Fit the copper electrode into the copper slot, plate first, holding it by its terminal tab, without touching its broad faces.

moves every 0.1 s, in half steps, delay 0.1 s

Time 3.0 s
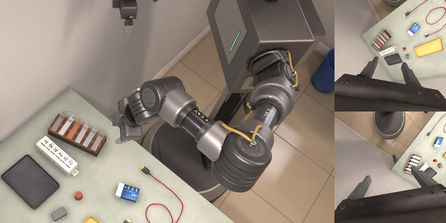C560 R508754470500600500518500402110e526653525 L506768381464591521513527405050e572694322

L447592572524480562500
L448590570514474554500
L451592569508470546500
L459584557501468532500
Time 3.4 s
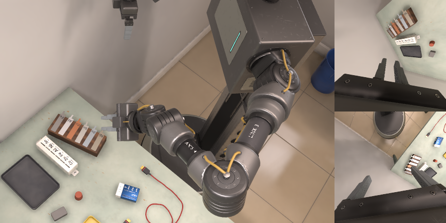C560 R508753470500600500518500402110e526653525 L496785394431568525511544411022e567713321

L467574549496468522500e441630561
L468568552494468517500e443630577
L465580559490460509500
L462588567487452501500
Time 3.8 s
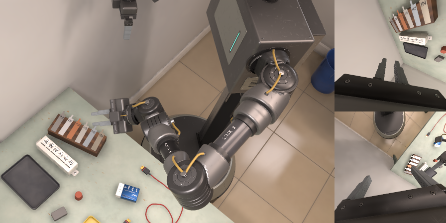C560 R508754470500600500518500402110e526653524 L488801405416554507522546414022e555741333

L463580570486450493500
L469574565486450486500
L475572561488448476500
L477574568489442468500
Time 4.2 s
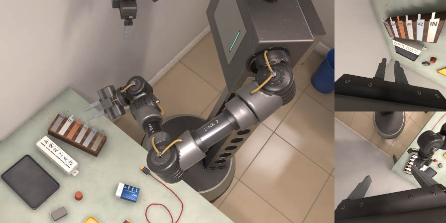C560 R507754471500600500518500402110e526653525 L481818418422557473553536423022e547770360

L484572566489442460500
L488560562493450457500
L495544547495462462500
L501530532497474473500
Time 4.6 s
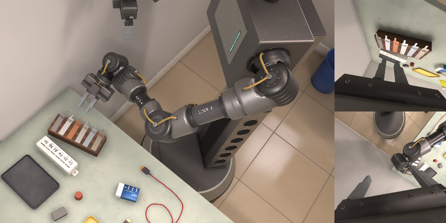C560 R508754471500600500518500402110e526653524 L476832430456570444585513449022e547784399

L502516518499484485500
hold
hold
hold
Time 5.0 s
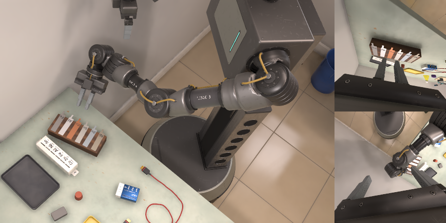C560 R508754471500600500518500402110e526653525 L476836435474574438592500461022e545782415

hold
hold
hold
hold
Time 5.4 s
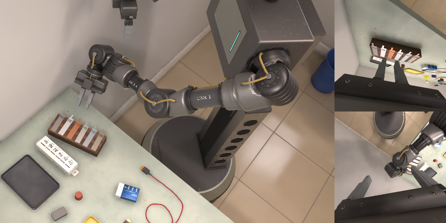C560 R508754471500600500518500402110e526653525 L476836435474574438592500461022e546782415

hold
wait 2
L498524493
L495546485
L492556480
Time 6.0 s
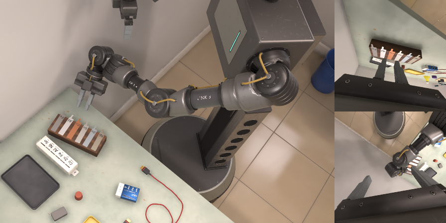C560 R508754471500600500518500402110e526653525 L476840434474574438592500461022e546782415

L492552480
L494542481
L493530485
L493520489
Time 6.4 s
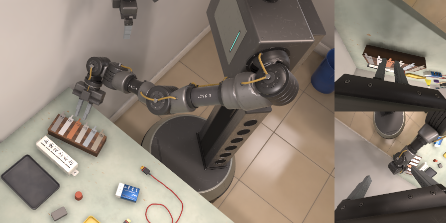C560 R508754471500600500518500402110e526653525 L475849430474574438592500461022e547783419

L496512492
hold
hold
L500500500
hold
